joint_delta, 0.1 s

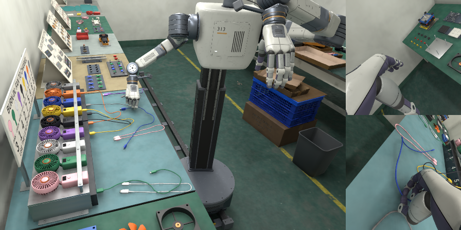R joints -66 -6 54 107 95 -54 -99, -12 -453 0, 3 -13 -99, 98 21 0, 0, tips 17 43 106, 19 56 107, 6 44 67, -10 41 59, -21 41 54. L joints 104 12 -74 81 66 -97 64, 607 -15 497, 0 0 -100, -100 0 0, 96, tips 15 12 123, 21 -106 124, 4 -106 125, -13 -107 122, -28 -104 102. Torso joints 792. Base. Camera 1285 -321 791, -84 6 -54, 4 100 5

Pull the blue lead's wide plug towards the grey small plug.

R501500494496500505495500t501504498i500498499m500500500r500500500l500500500 B500500500
